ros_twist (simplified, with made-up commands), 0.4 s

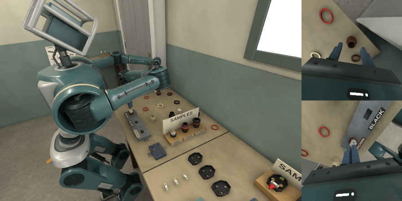R 281 96 84, 0 1 -100, -77 -64 0, 4. L 572 260 66, 1 0 -100, 87 50 0, 56. Base. Camera 103 -684 598, 33 79 -53, 90 -43 -8

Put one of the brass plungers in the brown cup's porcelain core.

right_twist: {linear: {x: 0.002, y: -0.002, z: -0.020}, angular: {x: 0.00, y: 0.00, z: 0.00}}
right_gripper: {position: 0.000}
left_twist: {linear: {x: 0.000, y: 0.000, z: 0.000}, angular: {x: 0.00, y: 0.00, z: 0.00}}
left_gripper: {position: 0.056}
cmd_vel: {linear: {x: 0.000, y: 0.000}, angular: {z: 0.000}}
